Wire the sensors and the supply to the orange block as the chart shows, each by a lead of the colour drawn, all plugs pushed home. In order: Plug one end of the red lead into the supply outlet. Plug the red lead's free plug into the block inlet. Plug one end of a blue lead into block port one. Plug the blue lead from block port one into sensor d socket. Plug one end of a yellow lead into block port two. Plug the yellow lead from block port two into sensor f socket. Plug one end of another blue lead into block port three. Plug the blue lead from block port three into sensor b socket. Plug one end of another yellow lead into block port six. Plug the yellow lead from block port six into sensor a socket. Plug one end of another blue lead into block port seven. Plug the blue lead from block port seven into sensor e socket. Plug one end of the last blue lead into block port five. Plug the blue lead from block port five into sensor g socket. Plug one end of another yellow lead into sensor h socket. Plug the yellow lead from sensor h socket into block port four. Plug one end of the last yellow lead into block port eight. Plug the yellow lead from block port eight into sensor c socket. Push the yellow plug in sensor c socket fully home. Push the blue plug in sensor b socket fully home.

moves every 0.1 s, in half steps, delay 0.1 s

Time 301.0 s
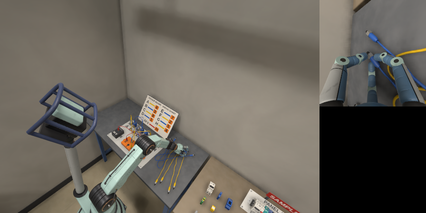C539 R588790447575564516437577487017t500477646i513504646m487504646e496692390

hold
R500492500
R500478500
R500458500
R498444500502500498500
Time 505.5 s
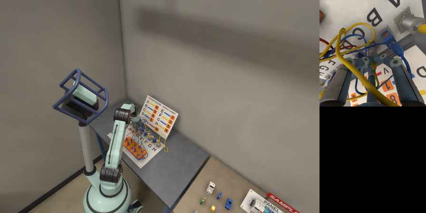C539 R470774509518598510536484592006t500492644i509506645m486504645e456668428

R504500501t500467503i530517502m474519501
R502494500t500465503i533519502m470522502
R500490502t500482501i528517500m474518500
R499486504t500494500i523513498m482513498
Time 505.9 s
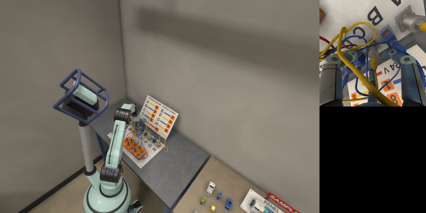C539 R471773509518598509536485592069t500455647i532520646m461522646e456668428

R499482504i521510498m487509498
R497474504i519507498m492506498
R497466504i514503499m495504499
R499458504i509501500m498502500
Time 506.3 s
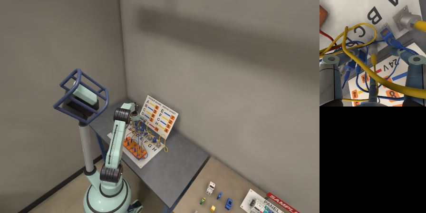C539 R470769509518598509536485592087t500454647i547528645m453527645e456667427

R500450502i506500500m500501500
R500444502i503499500m500501501
R502438502i500499500m500501500
R502438502i497498501m499502501
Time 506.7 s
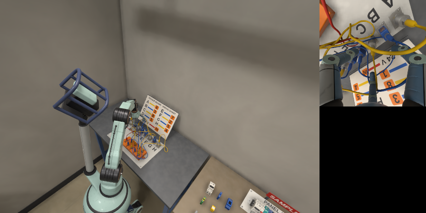C539 R470758509518598509536485592085t500455647i550527646m457524646e455664423

R502440502i493498501m500502500
R500446502i491497501m500501500
R500454500i492497500m503498500
R500462500i495498500m503497500
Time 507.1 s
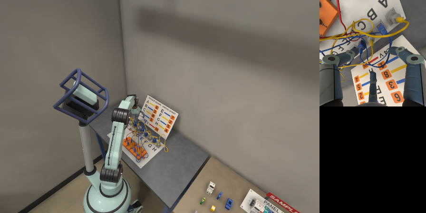C539 R471746510518598510536484592079t500455647i542524647m458526646e455661420

R500472500
R500484502
Rm501499500
hold
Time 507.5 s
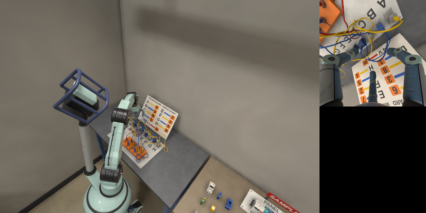C539 R470742510518598510536484592076t500455647i540523646m460523647e455661419

hold
R500482498t500494500i505503500m495503500
R500464498500498500500t500482500i515509500m485509500
R508458489504492499500t500470500i525515500m475514500
R517460475509484496500t500474500i523513500m477513500
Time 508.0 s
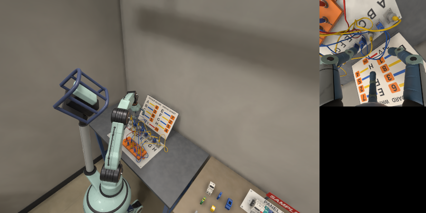C539 R471737509518598510534484593097t500443647i549528647m451528647e455659416

R528470458514478492500t500485499
R536482450518474493500
R533490451520470491500
R525494462520468490500
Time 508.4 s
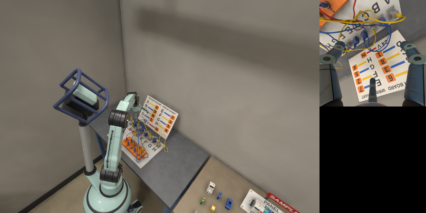C539 R477732501519595525517472595140t500422647i568539647m432539647e456650399

R514498480514478492500
hold
hold
hold
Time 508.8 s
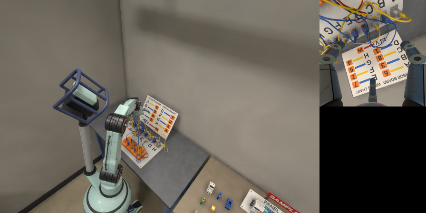C539 R480731497519592535503464593140t500422646i568539647m432539647e455648393

B499500500
B492499500
B479500500
B464500500
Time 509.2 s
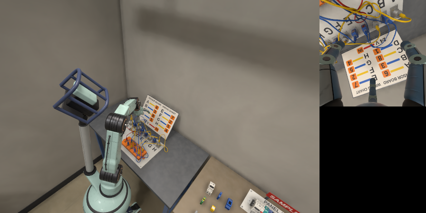C539 R479732496519592534503464593140t500422646i568539647m432539647e453648390

R493496493 B451500500
B444500500
B441500500
B443500500
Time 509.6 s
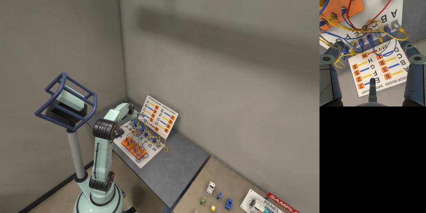C539 R464731479519592535503464593140t500422646i568539647m432539647e437648373

B449501500
B459501500
B472500500
B487500500
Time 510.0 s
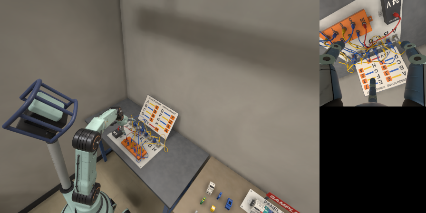C539 R450731465520592535503464593140t500422646i568539647m432539647e426648361

hold
hold
hold
hold
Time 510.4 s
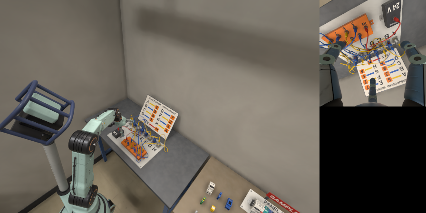C539 R449731463519592535503464593140t500422646i568539647m432539647e424648359

hold
hold
hold
R501502486497484493500
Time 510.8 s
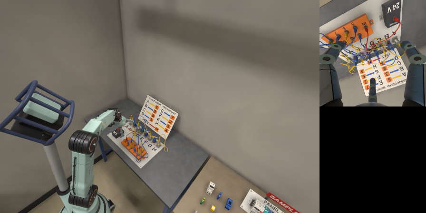C539 R448731463520592535503464593140t500422646i568539647m432539647e424648359

R502506468497468485500
R503516450497466485500
R504528436496472487500
R504538425496476489500
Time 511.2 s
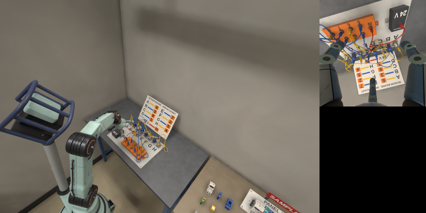C539 R449734455521591537481467592140t500422646i568539647m432539647e423646350

R505544418496476489500
R504546421498476489500
R502544433498476491500
R503540452496478491500
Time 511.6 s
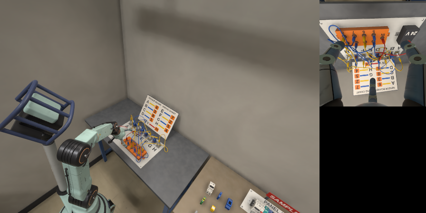C539 R450744438521589539461471587140t500422646i568539647m432539647e420644339

R502534466496482491500
R502526480495482493500
R500518488498480491500
R501508494499486494500
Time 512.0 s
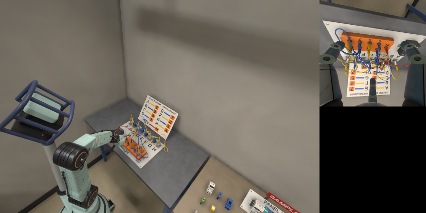C539 R451750432521589540446476581140t500422646i568539647m432539647e420644337

hold
R500500500
hold
hold
R500484500t500507500i495498500m505497500
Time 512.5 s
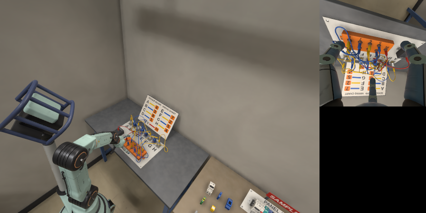C539 R451751431521589541443477579140t500422646i568539647m432539647e420644337

R500464500t500513500i490494500m510494500
R500444500t500512500i490495500m510495500
R500430500498500502500t500508500i491495500m509495500
R502432502487496504500t500504500i491495499m509495499
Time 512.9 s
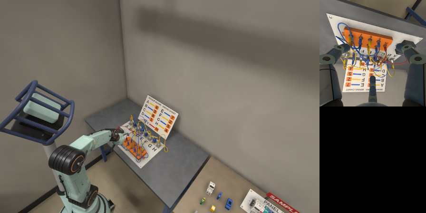C539 R451739431520589540443477579115t500435647i557533647m443533647e418644331

R501444504476492508500t500504500i491494500m509494500
R501460506466488510500t500505500i490494500m510494500
R501474504463486511500t500507500i489494500m511494500
R502488502476492508500t500508500i490494500m510494500
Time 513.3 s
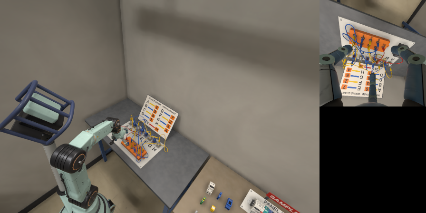C539 R450730431512597521437491578093t500441647i545526647m455526647e420644338

Rt500508500i490494500m510494500
R500500500498500502500t500508500i490494500m510494500
Rt500508500i489494500m511494500
Rt500511500i489494500m511494500
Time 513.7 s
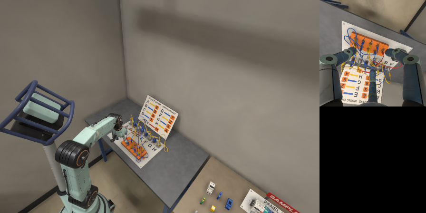C539 R451729431510598516437493577067t500452647i533519647m467519647e421644340

Rt500512500i489494500m511494500
Rt500512500i489494500m511494500
Rt500512500i495497500m505497500
Rt500512500i495497500m505497500 B503501500
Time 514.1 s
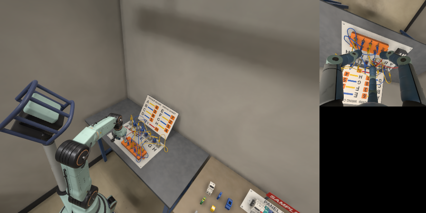C539 R451730431510598516437493577039t500466647i521512647m479512647e421644340

Rt500512500 B513506500
Rt500506498i490494496m510494496 B527512500
Rt500502500i499499500m501499500 B539517500
Rt500507497i491495496m508495496 B544520500
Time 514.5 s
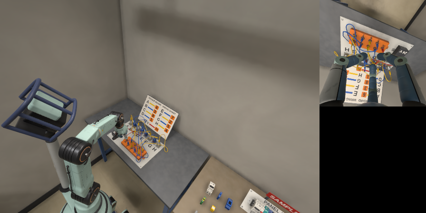C539 R454729441510598517437493577023t500477646i515509645m485509645e424644351

Rt500500501i503502502m497502502 B543520500
Rt500501501i503502501m497502501 B534516500
B520509500
R498498491
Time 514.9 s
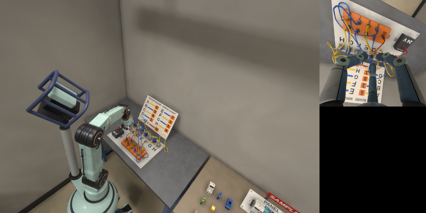C539 R460730459510598516437494577025t500478647i517510646m482510646e429644367

hold
hold
hold
hold
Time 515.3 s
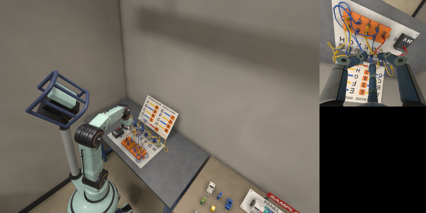C539 R459730457510598517437493577026t500479647i518511646m482511646e429644366

hold
hold
R503500515494484501500
R510502536487468502500
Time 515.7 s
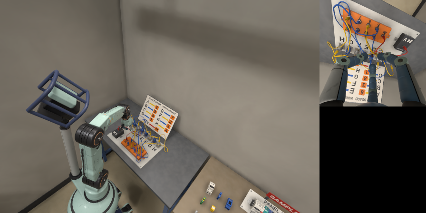C539 R459730457510598516436494576026t500479647i518511646m482511646e429644366

R515512560487468502500
R519518575492474501500
R520524587494478501500
R522530591494480501500
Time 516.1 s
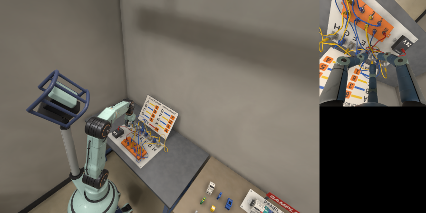C539 R463733473505599508419499559026t500479647i518511646m482511646e436649387

R523532596496480501500
R521530593496482501500
R520530587496482501500
R521528583498482502500
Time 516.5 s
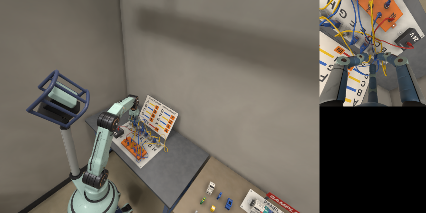C539 R467740494503600504411501546026t500479647i518511646m482511646e441661409

R519522575497482504500
R517524564495482503500
R513546549498484502500
R508568532498486502500
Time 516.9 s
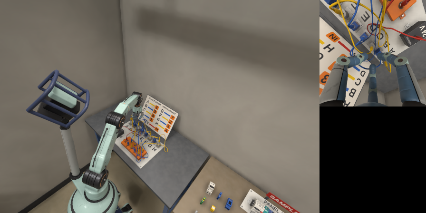C539 R471747508500600500406500534026t500479647i518511646m482511646e445676424

R503566515
R501554504
R500538500
R500526500
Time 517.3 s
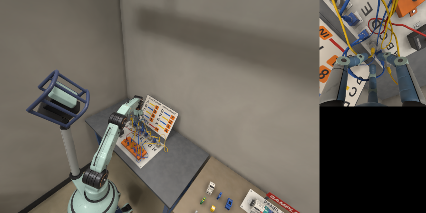C539 R471758510500600500405500531026t500479647i518511646m482511646e446680428

R500514500
hold
hold
hold
hold
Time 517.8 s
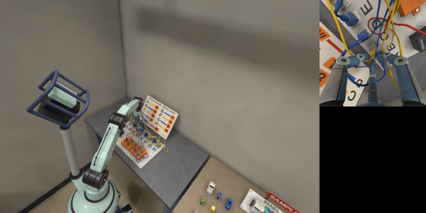C539 R471761510500600500405500531026t500479647i518511646m482511646e447680428

R500500500500522500500
R500500500500546500500
R500502500500564500500
R500504500500574500500
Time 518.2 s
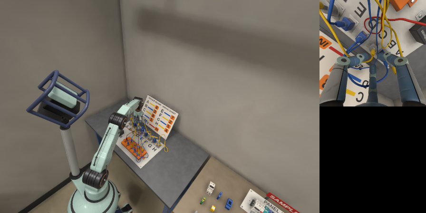C539 R471761510500600500419500558026t500479647i518511646m482511646e447680428

R500510500500572500500
R500516502500562500500
R500522502500540500500
R498528500500520500500
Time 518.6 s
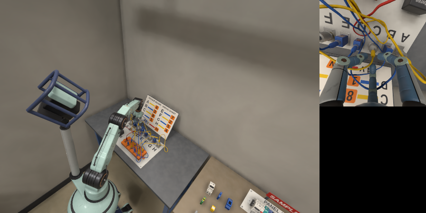C539 R471764510500600500451500587026t500479647i518511646m482511646e447681429

R498530500
R500530500
R500526500500500500500
R498522500
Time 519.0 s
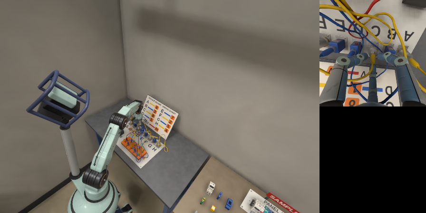C539 R471771510500600500455500589026t500479647i518511646m482511646e447683430

hold
R500504500
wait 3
Rt500505500i496498500m504498500
R500502500
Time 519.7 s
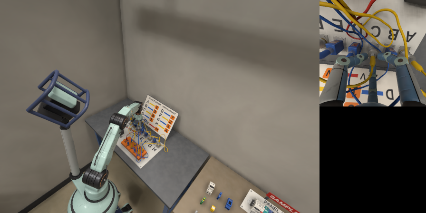C539 R471772510500600500455500589026t500479647i518511646m482511646e447683430

Rt500505500i496498500m504498500
Rt500505500i496497500m504497500
R500502500t500505500i496497500m504497500
Rt500505500i496497500m504497500
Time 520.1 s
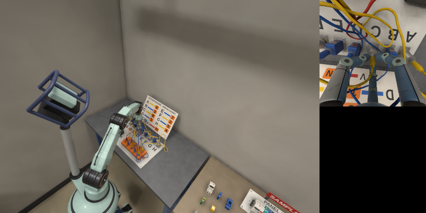C539 R471773510500600500455500589014t500486647i513508647m486508647e447683430

R500502500t500501500i496498500m500500499
R500504500t500502499i498499499m502499499
R500506500t500515492i483490489m518490489
R502508500t500524485i472484478m530483479
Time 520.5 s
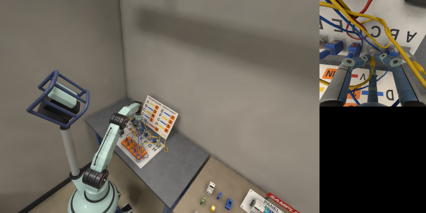C539 R471773510500600500455500589011t500487647i511506647m487507647e447683430

R502510500t500528481i468482472m534481472
R502512498t500529479i466480468m536479468
R502514500t500531477i463479464m538478464
R501516504
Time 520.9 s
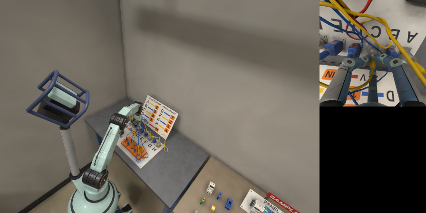C539 R471774510500600501455500589007t500490645i510505645m489507646e447684430

R499518504
R497518504
R498520502
R498520500
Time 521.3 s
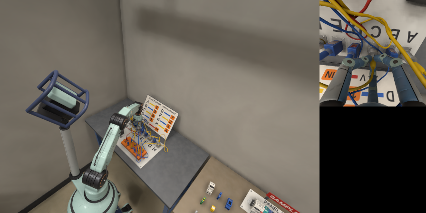C539 R471774510500600501455499589006t500490645i510505645m489507646e447684431

R500520498
R502520498
R502520500
R502520502
R502518502
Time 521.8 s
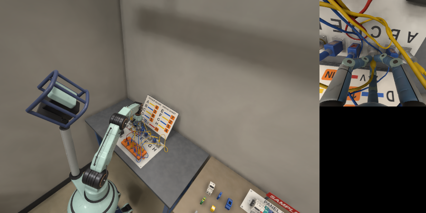C539 R471774510500600501455499589006t500491645i510505645m489507646e447683430

R502516502
hold
hold
R502516502
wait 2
R502508502t500517490i479488485m522487485
R502504502t500499500i499500500m501500500
R502502502t500498500i501501500m499501500
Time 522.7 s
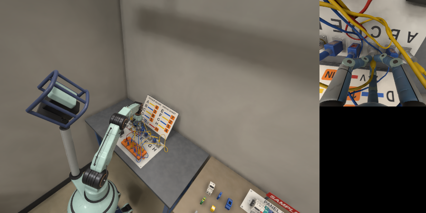C539 R471774510500600500455500589007t500490645i510505645m489507646e447684430

R500500502t500497500i503502500m497502500
R500498500t500490500i508505500m491505500
R502496500t500487500i511507500m489506500
R502494500i508505501m492504501
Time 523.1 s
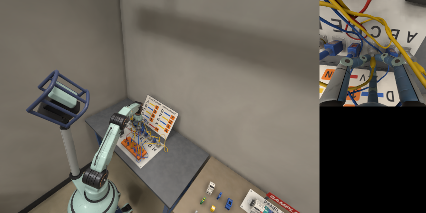C539 R471774510500600500455500589016t500485646i514507646m486509646e447684430

R500496500t500496501m497501501
hold
hold
hold
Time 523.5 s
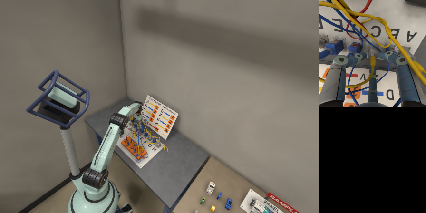C539 R471773510500600500455500589034t500475647i522512647m479513647e447683430

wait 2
R500480500t500504499i496498499m505497498
R500456500t500513495i484492493m516491492
R500428500t500505498i493496497m507496497
R498410502t500512495i485491492m515491492
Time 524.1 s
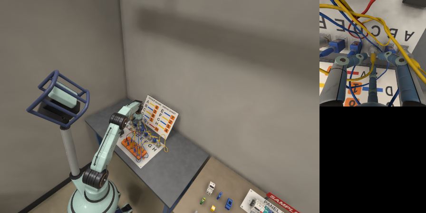C539 R471766510500600500455500589016t500483644i514508644m487508643e447681429

R493398505500506500500t500494503i507504504m492504505
R485402514500516500500t500494503m491505505
R465436534498532500500
R448484549498544502500
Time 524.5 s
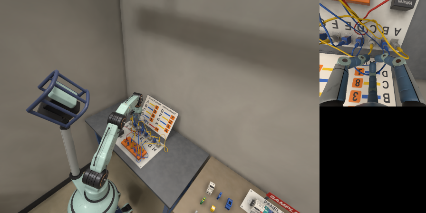C539 R469745512500600501463499593022t500480646i516509646m484509646e444681429

R455534543498540502500
R475566524500526500500
R490566508502514500500
R498554502
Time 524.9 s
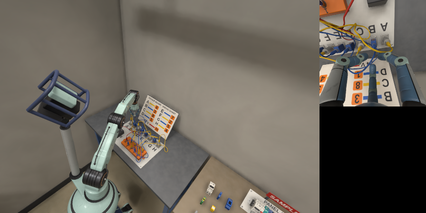C539 R461753519500600500487500599027t500479646i519511647m481511647e442687435

R500540500500500500500
R500528500
R500514500
hold
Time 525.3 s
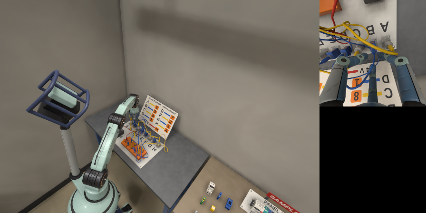C539 R460760520500600500488500599027t500479646i519511647m481511647e442688435

hold
hold
hold
R500510500
R500518500
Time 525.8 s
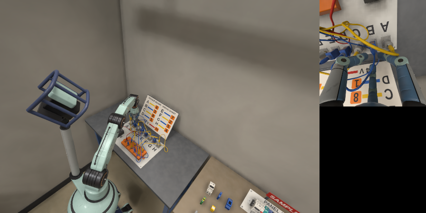C539 R460761519500600500488500599027t500479646i519511647m481511647e442688435

R500524500
R500530500
R498532500
R498530500
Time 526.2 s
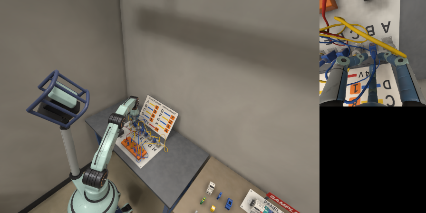C539 R460768519500600500488500599027t500479646i519511647m481511647e442689436

R500526500
R500522500
R500512500
hold
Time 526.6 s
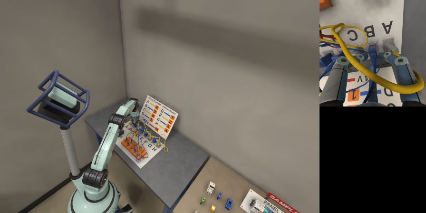C539 R460772519500600500488500599027t500479646i519511647m481511647e442690437

R500500500
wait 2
Rt500505500i496497500m505497500
hold
R498500500t500505500i496497500m505497500
Rt500505500i495498500m505497500
